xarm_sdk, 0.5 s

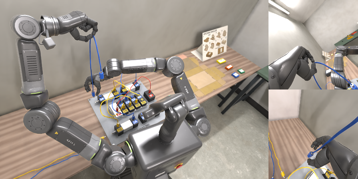R 424 220 1141, -17 18 -97, 78 62 -2, 42, tips 15 18 125, 24 75 125, 6 75 125, -10 40 66, -22 39 60. L 390 186 1512, 15 -64 -75, -18 73 -66, 0, tips 17 -38 107, 19 -52 109, 7 -45 63, -10 -43 56, -22 -42 51. Base. Camera -171 291 1863, 56 -32 -76, -39 -92 10
right.set_servo_cartesian([424.2, 219.8, 1141.3, -178.8, -14.5, 128.3])
right.set_gripper_position(373)
right.move_thumb(14.7, 18.2, 124.7)
right.move_index(23.7, 75.3, 125.3)
right.move_middle(6.4, 75.3, 125.5)
right.move_ring(-10.2, 40.1, 66.2)
right.move_little(-21.6, 39.2, 59.7)
left.set_servo_cartesian([389.9, 186.3, 1512.2, -138.9, -0.1, -166.3])
left.set_gripper_position(0)
left.move_thumb(17.4, -38.0, 107.1)
left.move_index(19.0, -51.9, 108.5)
left.move_middle(6.7, -45.1, 62.6)
left.move_ring(-10.0, -43.1, 55.9)
left.move_little(-21.9, -42.1, 51.2)
base.move(0.0, 0.0, 0.0)

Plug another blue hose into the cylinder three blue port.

right.set_servo_cartesian([420.1, 217.5, 1137.1, -178.7, -15.2, 128.2])
right.set_gripper_position(292)
right.move_thumb(14.7, 23.7, 124.7)
right.move_index(23.7, 70.8, 125.3)
right.move_middle(6.4, 70.3, 125.5)
right.move_ring(-10.3, 39.9, 65.9)
right.move_little(-21.4, 39.3, 59.7)
left.set_servo_cartesian([390.0, 186.4, 1512.2, -138.8, -0.1, -166.3])
left.move_thumb(18.3, -47.4, 102.0)
left.move_index(21.0, -42.9, 102.6)
left.move_middle(6.7, -44.9, 63.2)
left.move_ring(-10.2, -43.4, 55.8)
left.move_little(-21.6, -42.1, 51.2)
base.move(0.1, -0.1, 0.0)
